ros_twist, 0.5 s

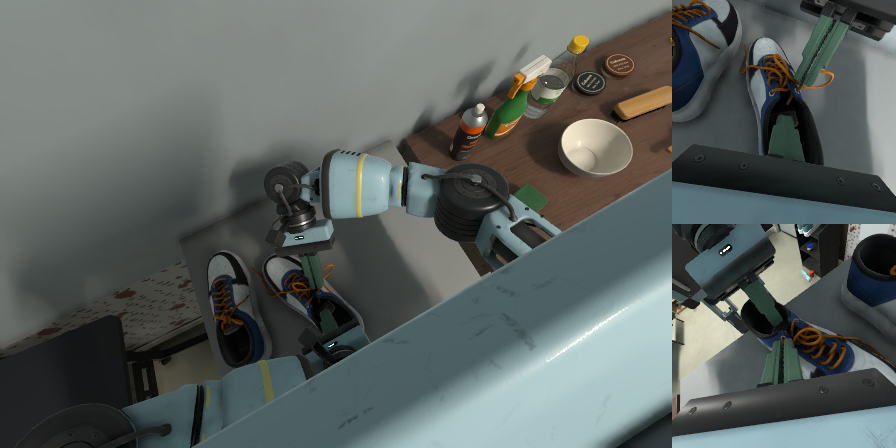R 459 -10 106, -72 33 -62, 52 84 -16, 3. L 392 15 87, 68 -12 -73, -15 -99 2, 0. Base. Camera 307 -37 744, 33 -11 -94, -59 -80 -11

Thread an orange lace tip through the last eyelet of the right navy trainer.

right_twist: {linear: {x: 0.000, y: 0.004, z: -0.001}, angular: {x: 0.03, y: -0.02, z: 0.11}}
right_gripper: {position: 0.006}
left_twist: {linear: {x: 0.000, y: 0.000, z: 0.000}, angular: {x: 0.00, y: 0.00, z: 0.00}}
left_gripper: {position: 0.000}
cmd_vel: {linear: {x: 0.000, y: 0.000}, angular: {z: 0.000}}
